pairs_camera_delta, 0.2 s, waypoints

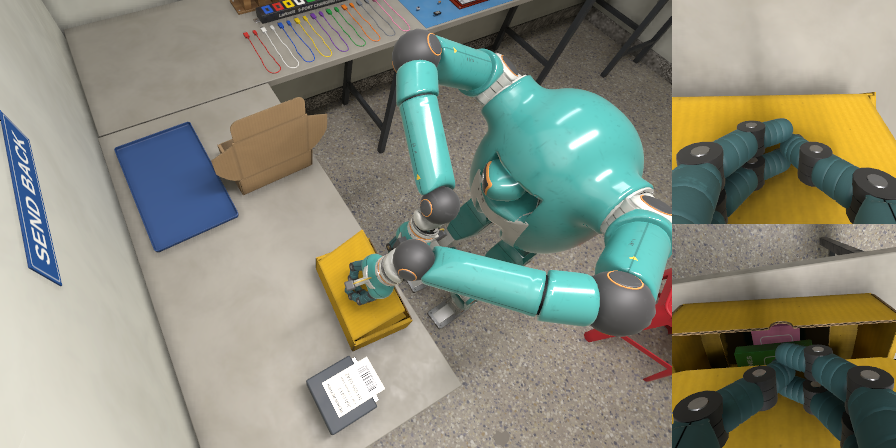R 135 102 893, -25 59 77, 41 78 -46, 0, tips 0 -1 144, 12 3 145, -12 2 145. L 39 142 861, -41 34 84, -30 -93 23, 0, tips 0 6 145, 12 -3 146, -12 -2 146. Base. Camera 956, 5 -48 -88

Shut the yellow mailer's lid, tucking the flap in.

R: position x=+3 y=+7 z=+15 thumb thumb_x=+0 thumb_y=+2 thumb_z=-2 index index_x=+0 index_y=-1 index_z=-1 middle middle_x=+0 middle_y=-2 middle_z=-1 | L: position x=+7 y=+1 z=+8 rotation rx=+0.0 ry=-0.6 rz=+0.3 thumb thumb_x=+0 thumb_y=+0 thumb_z=+0 index index_x=+0 index_y=+1 index_z=+0 middle middle_x=+0 middle_y=+0 middle_z=+0 | base forward=+0 left=+0 turn_left=+0.0
